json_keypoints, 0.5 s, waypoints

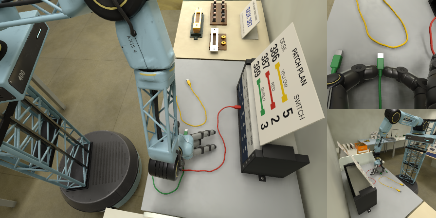R 650 -148 863, 34 62 -71, 93 -33 15, 7, tips 0 -18 157, 30 111 168, 0 12 159, -30 117 164. Camera 586 -493 1625, -2 55 -83, 99 -11 -9
{"arm": {"points": [609.6, -221.5, 948.1, 637.3, -143.1, 860.5, 662.4, -152.1, 864.6], "thumb": [0.0, -18.3, 157.0], "index": [30.3, 110.8, 168.3], "middle": [0.0, 12.0, 159.1], "ring": [-30.3, 117.1, 163.7]}}

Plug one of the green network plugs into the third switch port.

{"arm": {"points": [625.2, -197.2, 991.2, 677.0, -131.4, 904.6, 692.8, -143.4, 907.3], "thumb": [0.0, -8.4, 152.3], "index": [30.3, 107.0, 170.6], "middle": [0.0, -3.2, 150.8], "ring": [-30.3, 107.0, 171.2]}}
